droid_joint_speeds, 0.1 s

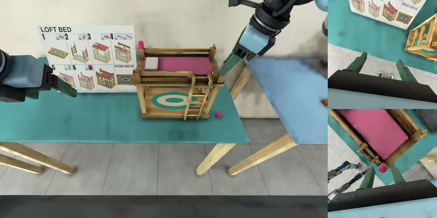R joints 136 46 -91 101 -77 81 -4, 541 -185 267, 16 25 -95, 86 -51 2, 44. L joints 126 66 -72 136 -95 98 72, 430 277 267, 42 3 -91, 7 -100 0, 84. Torso joints 372. Base. Head 0 53. Camera 201 0 506, 60 0 -80, 0 -100 0

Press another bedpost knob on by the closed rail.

[0.00, 0.00, 0.00, 0.01, 0.00, 0.00, 0.01, 0.60, 0.00, 0.01, 0.00, 0.01, 0.00, 0.00, 0.00, 0.24, 0.001, 0.000, 0.000, 0.00, 0.00, 0.00]
